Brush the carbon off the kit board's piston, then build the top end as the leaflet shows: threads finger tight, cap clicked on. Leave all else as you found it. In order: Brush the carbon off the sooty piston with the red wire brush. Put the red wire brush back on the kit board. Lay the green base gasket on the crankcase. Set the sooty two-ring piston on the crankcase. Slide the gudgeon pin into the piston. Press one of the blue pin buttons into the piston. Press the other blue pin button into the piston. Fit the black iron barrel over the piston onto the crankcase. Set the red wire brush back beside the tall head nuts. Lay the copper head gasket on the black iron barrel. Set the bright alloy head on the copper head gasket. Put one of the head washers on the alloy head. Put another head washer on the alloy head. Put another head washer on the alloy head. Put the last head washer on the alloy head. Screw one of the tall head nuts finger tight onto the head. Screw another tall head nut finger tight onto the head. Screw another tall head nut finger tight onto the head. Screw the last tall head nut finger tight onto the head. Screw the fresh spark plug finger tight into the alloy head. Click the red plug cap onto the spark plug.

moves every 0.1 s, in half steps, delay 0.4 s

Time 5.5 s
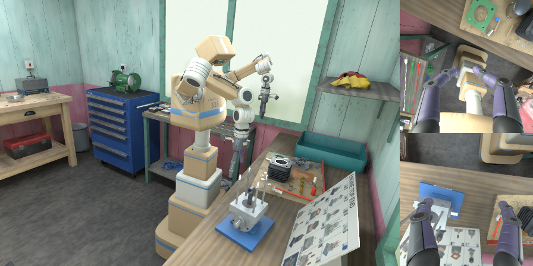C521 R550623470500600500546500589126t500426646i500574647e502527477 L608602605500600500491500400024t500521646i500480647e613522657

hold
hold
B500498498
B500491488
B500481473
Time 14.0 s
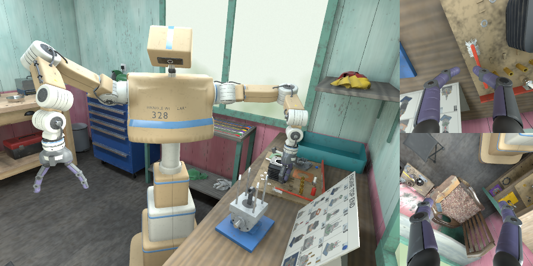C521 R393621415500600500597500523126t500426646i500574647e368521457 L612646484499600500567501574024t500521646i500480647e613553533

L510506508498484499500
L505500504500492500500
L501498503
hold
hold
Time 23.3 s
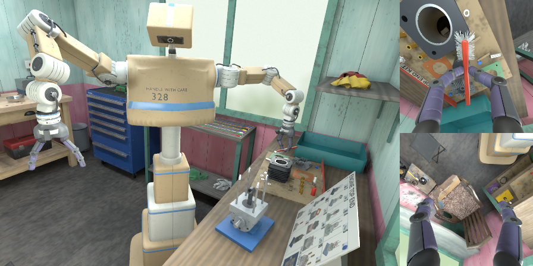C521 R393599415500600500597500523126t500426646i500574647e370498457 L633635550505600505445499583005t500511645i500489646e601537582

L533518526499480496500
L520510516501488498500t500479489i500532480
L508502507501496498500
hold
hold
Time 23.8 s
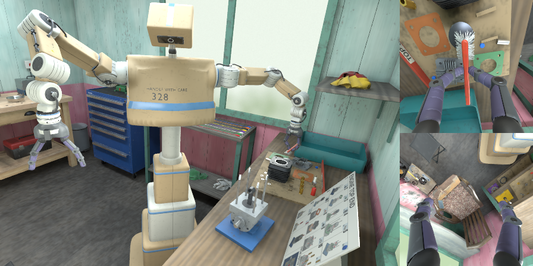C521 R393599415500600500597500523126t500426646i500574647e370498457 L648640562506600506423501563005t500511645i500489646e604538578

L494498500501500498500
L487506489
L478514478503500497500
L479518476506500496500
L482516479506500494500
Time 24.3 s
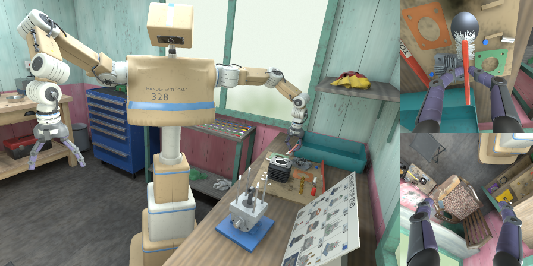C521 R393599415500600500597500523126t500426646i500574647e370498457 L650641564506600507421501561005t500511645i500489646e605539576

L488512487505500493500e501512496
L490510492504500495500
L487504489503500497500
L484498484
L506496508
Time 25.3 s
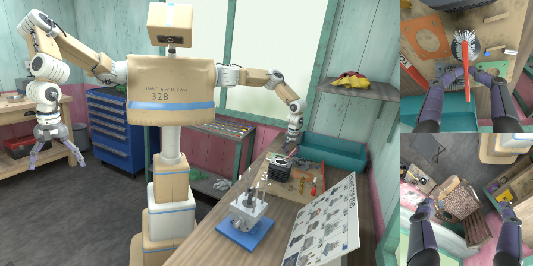C521 R393599415500600500597500523126t500426646i500574647e370498457 L646647558512598513420502561005t500511645i500489646e606541574

L504496506
L481496476
L496496494503500499500
L517498523
L504498508
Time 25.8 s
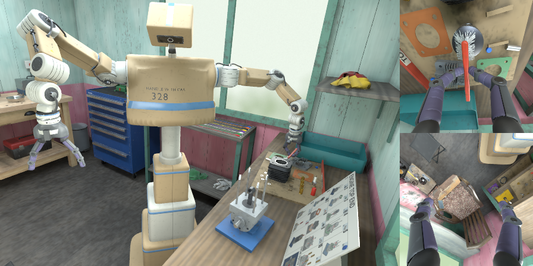C521 R393599415500600500597500523126t500426646i500574647e370498457 L648647559513598514420502560005t500511645i500489646e607541573

L478496478501500498500
L492496497
L516496527
L501498509
L476498479503500499500
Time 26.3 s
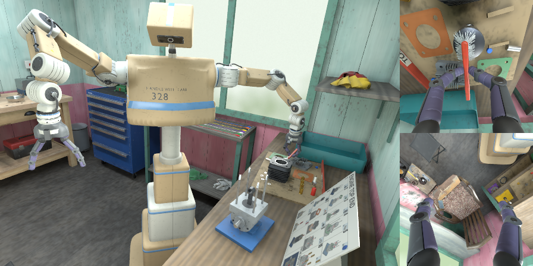C521 R393599415500600500597500523126t500426646i500574647e370498457 L648647557513598515420501561005t500511645i500489646e607541571

L491496497
L514496526e495506507
L499498510
L476498479501500498500
L490496499
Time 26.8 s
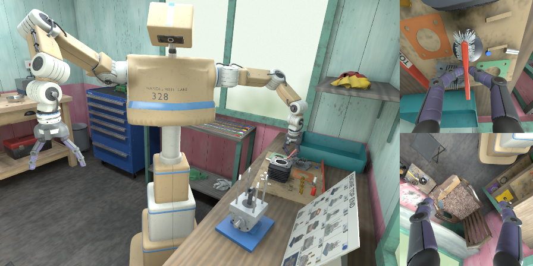C521 R393599415500600500597500523126t500426646i500574647e370498457 L646647555514598516421501561005t500511645i500489646e607541571

L512496527
L498498512
L477498481501500498500
L491496497
L512496525
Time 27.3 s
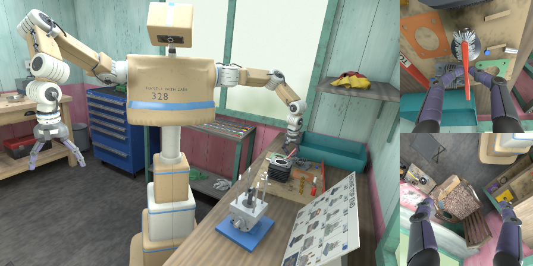C521 R393599415500600500597500523126t500426646i500574647e370498457 L646647558515597517420501561005t500511645i500489646e607541573

L499498510502500501500
L477498481503500499500
L492496497
L514496526
L499498508
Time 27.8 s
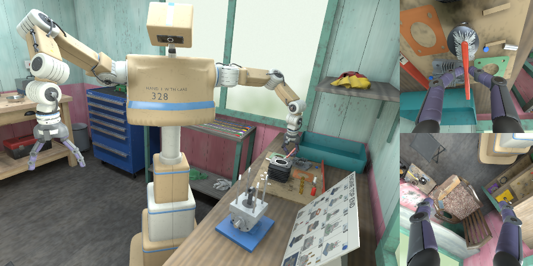C521 R393599415500600500597500523126t500426646i500574647e370498457 L646647560515597518420502560005t500511645i500489646e606541574

L478498478501500498500
L493496495
L517496525
L502498507503500499500
L478498478e502508494
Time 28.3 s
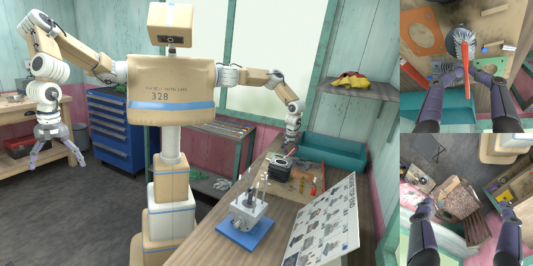C521 R393599415500600500597500523126t500426646i500574647e370498457 L644647559516597519420501561005t500511645i500489646e606541574

L496496494e501506498
L519496524
L504498506
L481498476501500498500
L496496494
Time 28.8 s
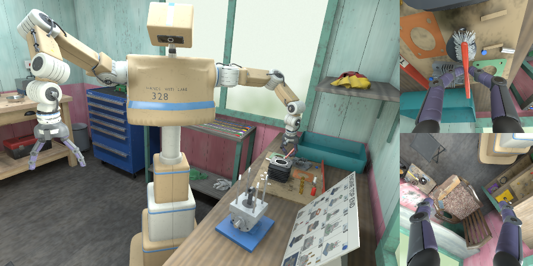C521 R393599415500600500597500523126t500426646i500574647e370498457 L643647557517596520421502561005t500511645i500489646e606541573

L522496527
L525496530496500505500
L514494515491500507500
L503494503492500504500
hold
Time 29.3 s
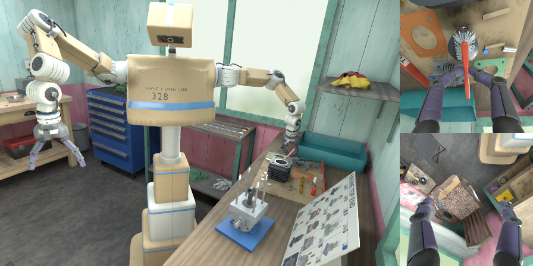C521 R393599415500600500597500523126t500426646i500574647e370498457 L644647557518596520420502561005t500511645i500489646e607541573

hold
L497496501500500500500
hold
L494496498
L479498476506500496500
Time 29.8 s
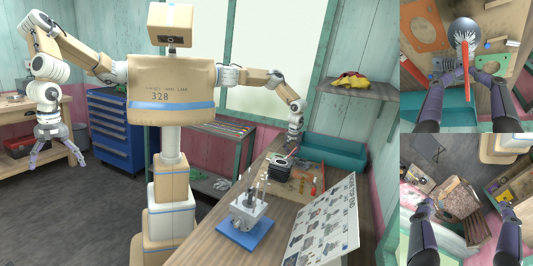C521 R393599415500600500597500523126t500426646i500574647e370498457 L648646561514598516420502561005t500511645i500489646e606541574

L469500462512500491500
L494500487509500493500
L522500521
L509498503501500498500
L485498478
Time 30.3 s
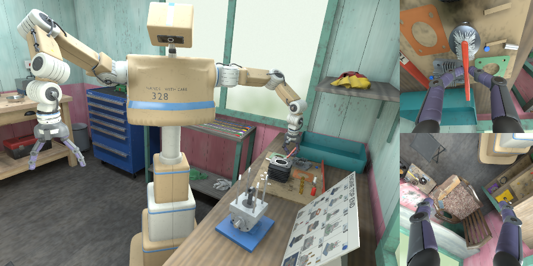C521 R393599415500600500597500523126t500426646i500574647e370498457 L647646559515597518420501560005t500511645i500489646e607541573

L493498495
L512496525503500499500
L496496511
L472498484
L484498503
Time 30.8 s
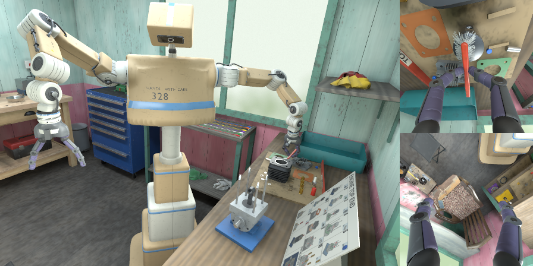C521 R393599415500600500597500523126t500426646i500574647e370498457 L646647555519596522421502561005t500511645i500489646e608541569

L508496532
L495498513501500498500
L475498481
L493496495503500499500
L522496527502500501500
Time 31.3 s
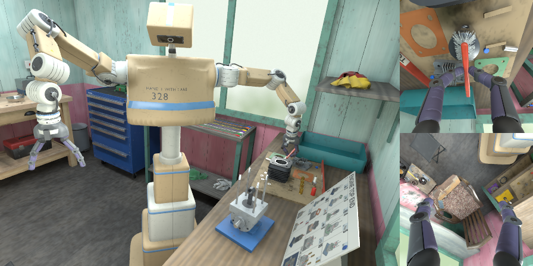C521 R393599415500600500597500523126t500426646i500574647e370498457 L645647558519595523420501561005t500511645i500489646e608541570

L526496528491500507500
L517494512483500511500
L508494503488500509500
hold
hold
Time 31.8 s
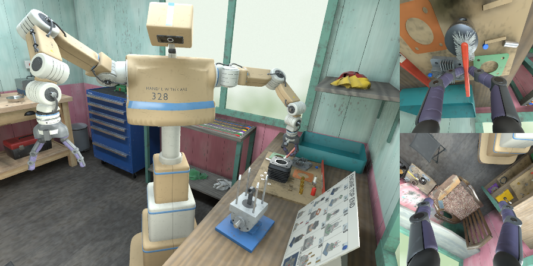C521 R393599415500600500597500523126t500426646i500574647e370498457 L646647561519595523420501561005t500511645i500489646e607540571

hold
L479498476509500493500
L466500458518500485500
L490500486
L522498521506500496500
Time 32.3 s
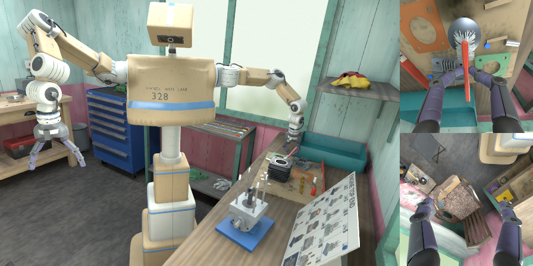C521 R393599415500600500597500523126t500426646i500574647e370498457 L648646561514598516420501560005t500511645i500489646e607540573

L509498505
L483498475
L494498494
L514498526501500498500
L497498514
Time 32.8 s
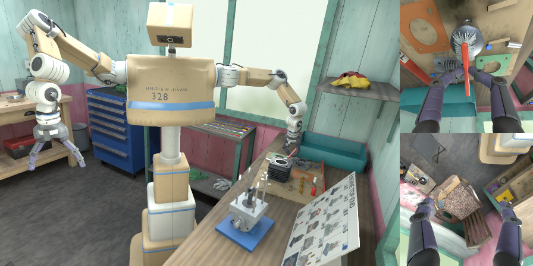C521 R393599415500600500597500523126t500426646i500574647e370498457 L648647558520595525420501560005t500511645i500489646e609540568

L471496486
L484496503503500499500
L508498532
L495498513
L475498481
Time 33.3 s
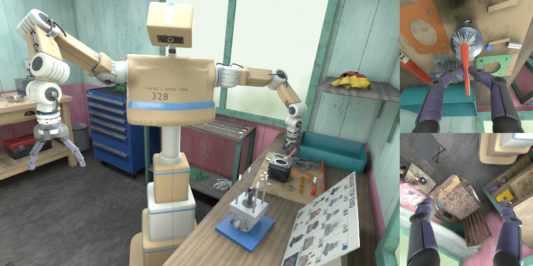C521 R393599415500600500597500523126t500426646i500574647e370498457 L646647557521594525420502561005t500511645i500489646e609540568

L493498495501500498500
L522496527500500500500
L528494529488500509500
L519492513478500515500
L508492503483500511500
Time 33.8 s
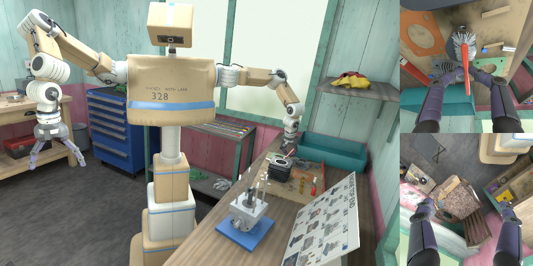C521 R393599415500600500597500523126t500426646i500574647e370498457 L643647557522594526421501561005t500511645i500489646e608540569

hold
L498496499
hold
L496498499
L489500490506500496500
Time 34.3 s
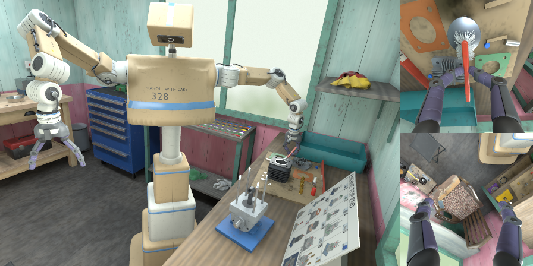C521 R393599415500600500597500523126t500426646i500574647e370498457 L648646561514598516420501560005t500511645i500489646e607539572

L478500478512500489500
L474500472515500488500
L479498476515500488500
L505498504511500493500
L529498527
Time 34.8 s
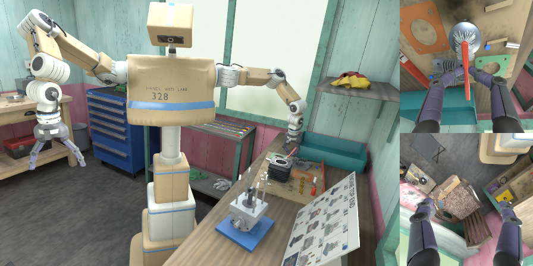C521 R393599415500600500597500523126t500426646i500574647e370498457 L647646560515597518420501560005t500511645i500489646e607539571

L511498506
L483498475501500498500
L494498494
L514498526
L495498513503500499500
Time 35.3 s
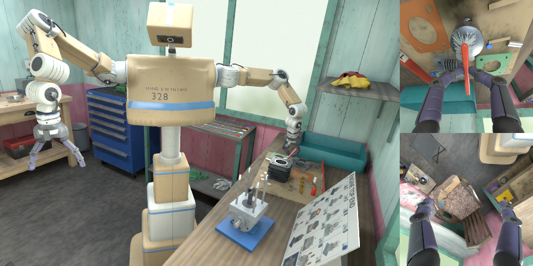C521 R393599415500600500597500523126t500426646i500574647e370498457 L648647558522593528420501560005t500511645i500489646e609540566

L471496486
L485496501
L508498530
L495498513501500498500
L474498483
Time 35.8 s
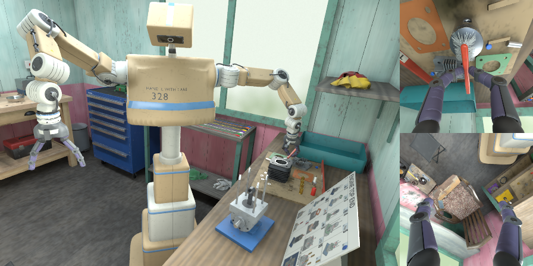C521 R393599415500600500597500523126t500426646i500574647e370498457 L646647557523593529420501561005t500511645i500489646e610540566

L493498495
L522496527
L525496530494500506500
L514494514485500512500
L508494503481500512500e490500522
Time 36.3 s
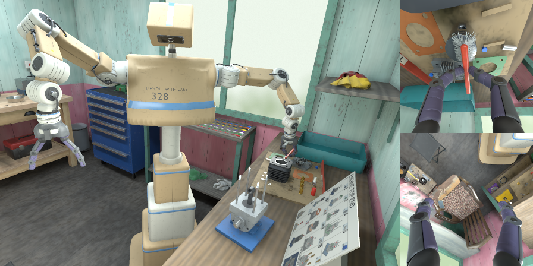C521 R393599415500600500597500523126t500426646i500574647e370498457 L643647557524593529421502561005t500511645i500489646e609539566

L504494501483500513500e489500519
L502494501489500507500
hold
hold
L497496503500500500500
